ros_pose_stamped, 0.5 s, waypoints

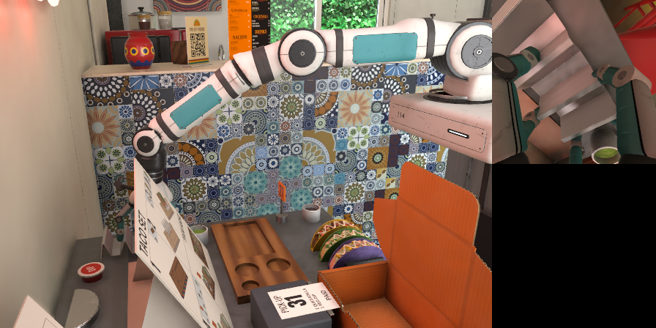R 761 -207 853, 7 0 -100, -100 1 -7, 112, tips 0 -77 145, 40 -13 145, 30 49 146, -30 48 146, -41 -13 145. Base. Camera 755 773 1360, -23 -92 -32, -97 25 -2
pose: {position: {x: 0.7606, y: -0.2067, z: 0.8530}, orientation: {x: -0.702, y: 0.711, z: -0.026, w: 0.026}}
gripper: {position: 0.1117}
thumb: {thumb_x: 0.0000, thumb_y: -0.0773, thumb_z: 0.1450}
index: {index_x: 0.0405, index_y: -0.0129, index_z: 0.1446}
middle: {middle_x: 0.0302, middle_y: 0.0485, middle_z: 0.1459}
ring: {ring_x: -0.0302, ring_y: 0.0485, ring_z: 0.1460}
little: {little_x: -0.0408, little_y: -0.0130, little_z: 0.1448}
base: {forward: 0.0000, left: 0.0000, turn_left: 0.000}

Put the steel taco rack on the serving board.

pose: {position: {x: 0.7369, y: -0.2319, z: 0.9029}, orientation: {x: -0.769, y: 0.638, z: -0.024, w: 0.031}}
gripper: {position: 0.0970}
thumb: {thumb_x: 0.0000, thumb_y: -0.0320, thumb_z: 0.1411}
index: {index_x: 0.0105, index_y: -0.0034, index_z: 0.1316}
middle: {middle_x: 0.0213, middle_y: 0.0064, middle_z: 0.1339}
ring: {ring_x: -0.0202, ring_y: 0.0064, ring_z: 0.1340}
little: {little_x: -0.0108, little_y: -0.0030, little_z: 0.1318}
